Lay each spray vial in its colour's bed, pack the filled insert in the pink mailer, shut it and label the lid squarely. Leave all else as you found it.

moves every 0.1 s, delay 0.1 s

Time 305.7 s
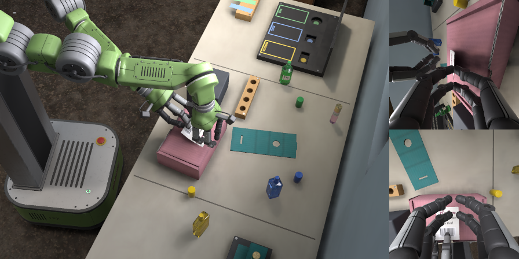C557 R508798438511599494456499410005t518490646i518511647m482511646r482489647e424726451 L492802454576553462453585524000t519505645i518494647m482495646r482503645e394757536

R496513509
R496512504
R497510501
R497509501
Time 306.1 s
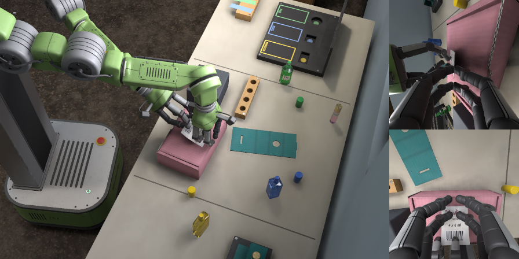C557 R507805442508600496456500410005t518490646i518511647m482511646r482489647e427726452 L492802454576553462453585524000t519505645i518494647m482494646r482503645e394757536

Re500505500
Rm500500501
hold
hold
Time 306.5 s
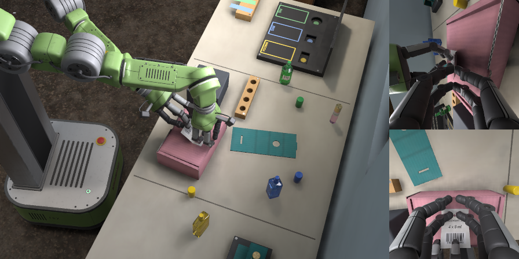C557 R507806442508600496456500410005t518490646i518511647m482511646r482490646e427727452 L492802454576553462453585524000t519506646i518494646m482494646r482502645e395758536

Rr500498501 Lt500492497i500516492m500513494r500488494
Lt500497499i500506498m500505498r500495498
Lt500501500i500499500m500499500r500501500
Lt500502500i500499500
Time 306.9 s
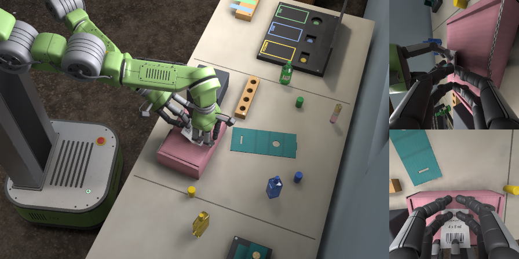C557 R507805442508600496456500410005t518489646i518511647m482511646r482490646e427727452 L492802454576553462453585524000t519506646i518494647m482494646r482502645e395758536

Rm500500502 Lt500502500i500498499m500498500r500503500
Rr500498502 Lt500503500i500498499m500497500r500503500
Lt500506500i500493500m500494500r500507501
Lt500509500i500493500m500494500r500508501
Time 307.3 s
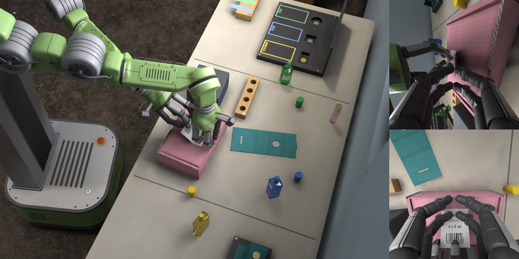C557 R507805442508600496456500410005t518489646i518511647m482510646r482489646e427727452 L492801454576553462453585524000t519508646i518492646m482492646r482505645e395758536

Rr500498501 Lt500509500r500508501
Rm500501501 Lt500507501
Lt500504501r500503501
Rr500497501 L500500501501500503500t500499500i500504499m500503499r500497499
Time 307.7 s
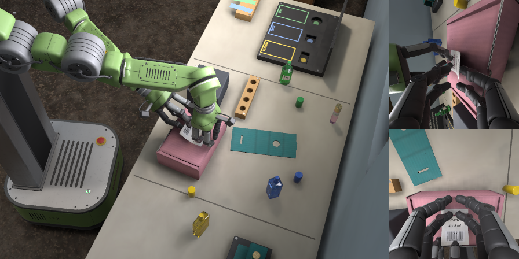C557 R507805442508600496456500410005t518489646i518511647m482510647r482490647e427727452 L492801454576553462453585524016t519518646i518486646m482486646r482513646e395758536

L500500501501500507500t500493498i500509497m500509497r500491497
Rm500502501 L501500501502500512500t500489496i500515494m500514494r500485494
L502500501502500515500m500512495
L502499500503501518500t500495498i500506498m500506498r500494498
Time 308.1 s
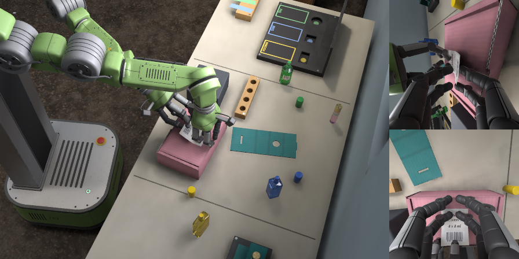C557 R507805442508600496456500410005t518489646i518511647m482510647r482489647e427727452 L492802454570560463445580525004t519513645i518493644m482493644r482507644e396756535

L501500501503501520500t500499500i500499501m500502500r500498500
L501500501503502521500t500501501i500497502m500500501r500500501
L501501501503502520500i500496502m500499501r500501501
Rm500502501 L502501500503503519500t500502501i500496502m500499501
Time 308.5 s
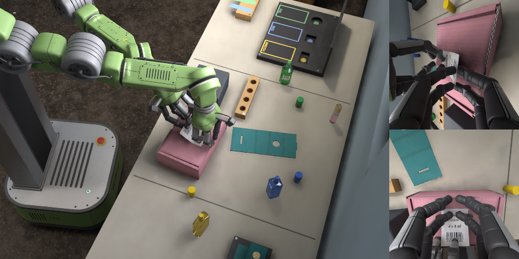C557 R507805442508600496456500410005t518489646i518511647m482510646r482489646e427727452 L492803454551578464426561529000t519511645i518496643m482493644r482506644e404750530

L501501500502503518500t500504502i500490503m500493502r500508502
L501500500502502515500
L499500501502501510500t500504502
Rm500502502r500496502 L498500501502501506500
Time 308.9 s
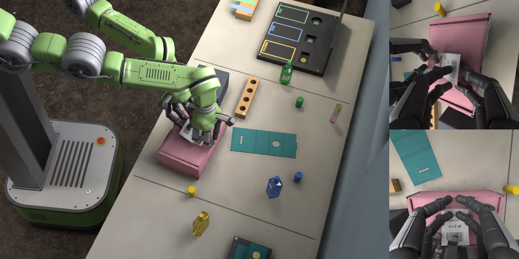C557 R507805442508600496456500410005t518489646i518511647m482511646r482490646e427727452 L492804454529589466415540534010t519514646i518488646m482488646r482512646e415742525

L497500502502501504500
L498499502502501503500
Rm500503502 L497500502501501503500
L498500502501501503500t500499500
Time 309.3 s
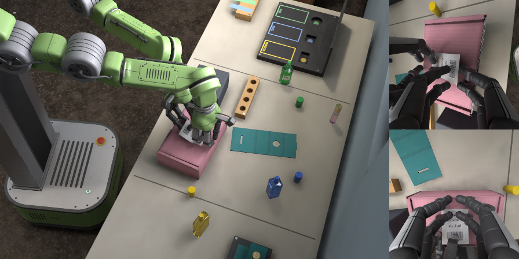C557 R507805442508600496456500410005t518489646i518511647m482510646r482489646e427727452 L491804455522592468413533536015t519516647i518485647m482486647r482514647e418739523

L498500502501501503500t500499499
L498499502501500502500
Rr500496502 L496500502501500502500
Rm500504502 L495499502
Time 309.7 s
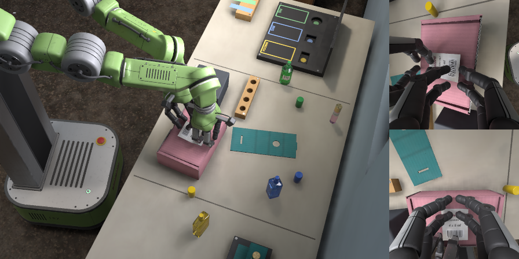C557 R507805442508600496456500410005t518489646i518511647m482510647r482489647e427727452 L491804455518593469412529537014t519515647i518485647m482485647r482514647e419738523

L496499503
L497499502
Rr500495502
hold
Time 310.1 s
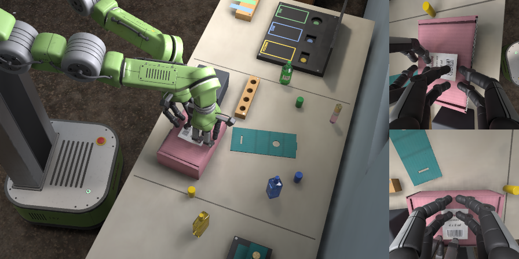C557 R507805442508600496456500410005t518489646i518511647m482511647r482490647e427727452 L489804456517594469412528537014t519515646i518485647m482485647r482514647e418738523

hold
Rm500504502 L497497510498499496500
R497505501 L496491522496498492500
R495499503500500500500 L501484538495497490500
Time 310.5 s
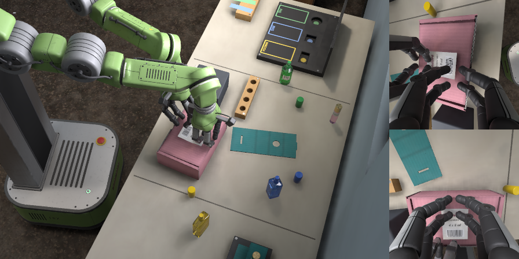C557 R507805442508600497456500410005t518489646i518511647m482510647r482489647e427727452 L488803458521593468412532536014t519515646i518485647m482485647r482514647e416740525

R491493507500500501500m500505502 L511476547495497490500
R484494514501500502500r500496501 L523473551496498492500
R478498519502500503500m500499499r500502499 L533472548498499495500
R482508514501500503500m500497498r500504498 L541474541
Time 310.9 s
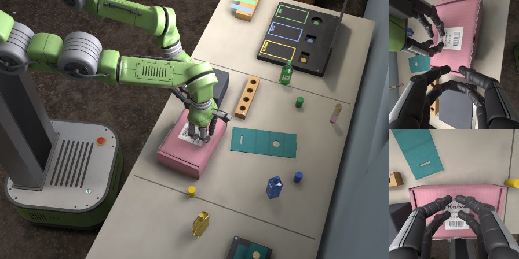C557 R503804446505600498456500410005t518489646i518511647m482515648r482485648e424728453 L495793477533587463416545531014t519516646i518485647m482485647r482514647e407745538

R492512506 L543476533
R499509501m500498499 L535483524
R499505500m500499500 L524489515
R498499500 L511495507
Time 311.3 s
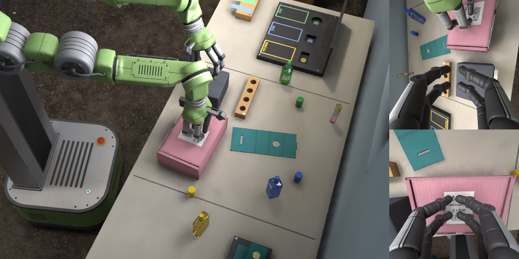C557 R500806449504600498456500410005t518490646i518511646m482512646r482489646e421729455 L511785489533587463416545531014t519516646i518485647m482485647r482514647e418740540

R496493501
R490493504 L499499501
R485498507
R487506506
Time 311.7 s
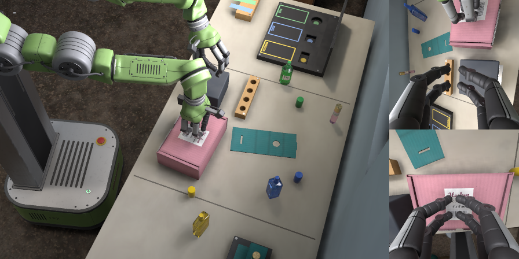C557 R497805450503600498456500410005t518489646i518511647m482511646r482489646e419729455 L513784490533587463416545531014t519516646i518485647m482485647r482514647e420739540

R494509503
R499507501
R499504500
R499498499
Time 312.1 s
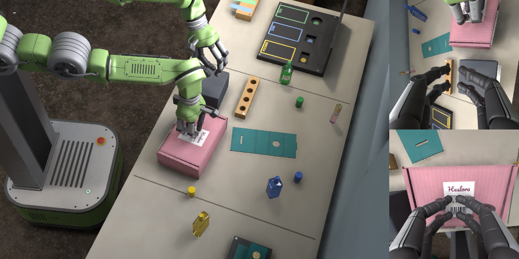C557 R495806451504600498456500410005t518489646i518511646m482511646r482489646e417730456 L513784490534587463416546531014t519516646i518485647m482485647r482514647e420739540

R498493498e499500499
R495493491e497501496
R491498486e495503494
R492505489e498504496
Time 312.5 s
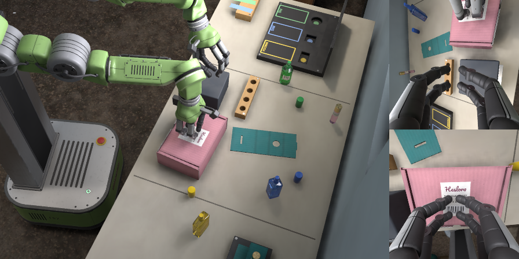C557 R494805448503600498456500410005t518489646i518511647m482511646r482489646e416731455 L513784490534587463416545531014t519516646i518485647m482485647r482514647e420739540

R496509496e502505498 Le502499499
R499507500e503503500
R500504500e503501499
R500496500e502498499
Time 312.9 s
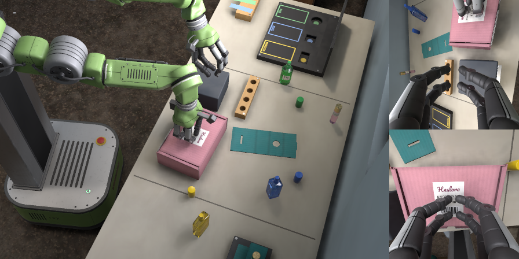C557 R493806446504600498456500410005t518490646i518511646m482511646r482489646e415732454 L513784490534587463416546531014t519516646i518485647m482485647r482514647e420739540

R500487499r500500501e501496499
R500480496 Le500502500
R499480495
R498486496
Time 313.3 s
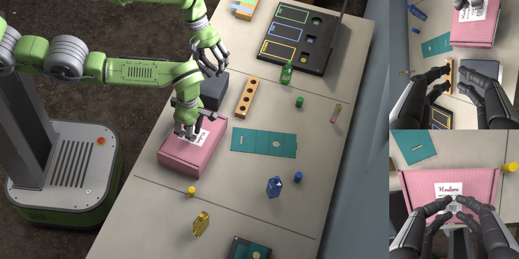C557 R494801445504600498456500410005t518489646i518511647m482511646r482489647e414731454 L513784490534587463416545531014t519516646i518485647m482485647r482514647e420739540

hold
hold
L500500500
hold
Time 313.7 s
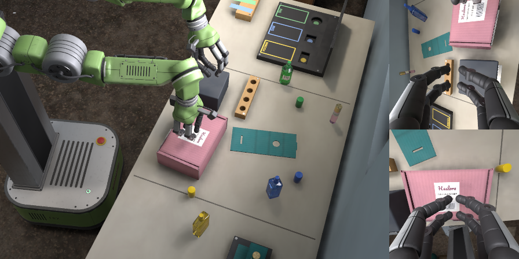C557 R493799444504600498456500410005t518489646i518511647m482511646r482489647e414730453 L513784490534587463416545531014t519516646i518485647m482485647r482514647e420739540

hold
R500493499500500499500t500494500i500506500m500505500r500494499 Lt500505500i500494500m500494500r500506500
R502486497499500498500t500488500i500511500m500511500r500489499 Lt500511500i500488500m500488500r500512500
R503481495498500497500t500484500i500516500m500516500r500484500 Lt500516500i500484500m500483500r500517500
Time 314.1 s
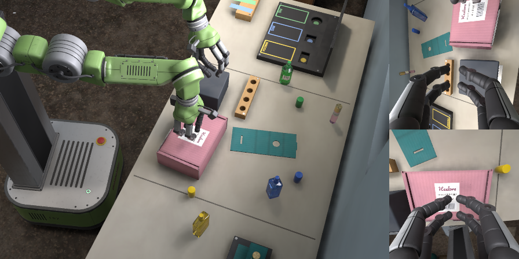C557 R494797444504600498456500410010t518487646i518513647m482513646r482487647e414729453 L513784490534587463416545531019t519518646i518483647m482483647r482517647e420739540

R504480494498500496500t500482500i500518500m500519500r500482500 Lt500518500i500482500m500481500r500519500
R504480493498500496500t500482500i500519500m500519500r500481500 Li500486500
R505479493498500496500t500486500i500516500m500516500r500484500
R505479494498500496500 Li500496500
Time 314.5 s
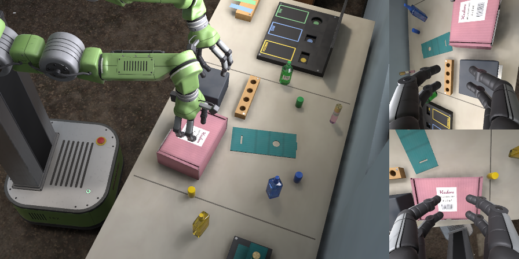C557 R496789441510599495456500410052t518465647i518533647m482534647r482467647e413728453 L513784490534587463416545531056t519537646i518464647m482464647r482536647e420739540

R504480494498500497500t500496500
R503482495499500497500
R503485496499500497500
R501491497
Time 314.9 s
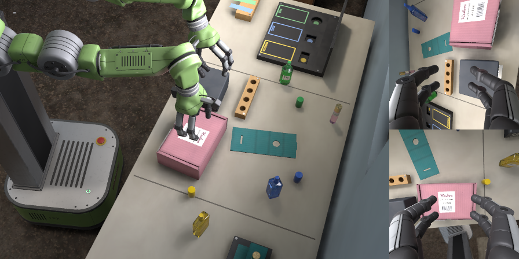C557 R498782438514599493456500410065t518459647i518541647m482541647r482459647e412725453 L513784490534587463416545531060t519538646i518462647m482462647r482537647e420739540

R499496499
hold
hold
hold
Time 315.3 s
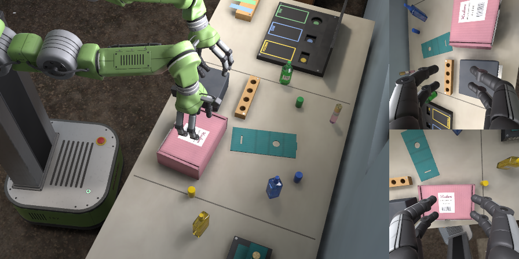C557 R499780438515599493456500410066t518459647i518541647m482541647r482459647e412725452 L513784490534587463416545531060t519538646i518462647m482462647r482538647e420739540

hold
hold
hold
hold
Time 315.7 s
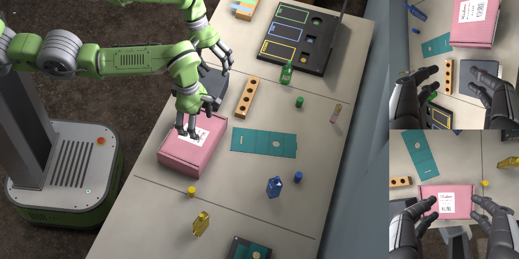C557 R499780438515599493456500410066t518459647i518541647m482541647r482459647e412725452 L513784490534587463416545531060t519538646i518462647m482462647r482538647e420739540

hold
hold
hold
hold
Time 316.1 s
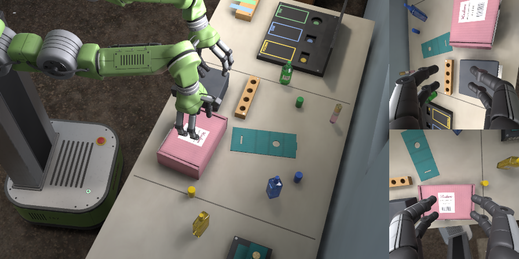C557 R499780438515599493456500410066t518459647i518541647m482541647r482459647e412725452 L513784490534587463416545531060t519538646i518462647m482462647r482538647e420739540

done
